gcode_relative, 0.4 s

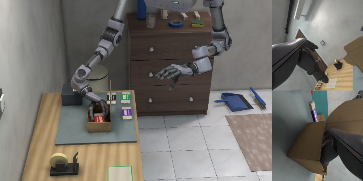R 532 -159 43, 61 35 -71, -41 91 10, 53, tips 15 13 124, 24 83 126, 5 81 125, -14 82 122, -35 82 110. L 442 161 294, 69 -39 -61, -49 36 -79, 96, tips 15 12 123, 26 -105 124, 5 -106 125, -16 -106 122, -40 -102 103. Base. Camera 1920 742 1261, -76 -37 -54, -44 90 0

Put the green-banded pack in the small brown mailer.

T1 G91 G1 X6.2 Y-10.7 Z55.6 A0.0 B0.0 C0.0 S55.0
T1 M100 (thumb) 0.0 -7.0 0.0
T1 M100 (index) -0.2 1.1 0.0
T1 M100 (middle) 0.0 1.4 0.0
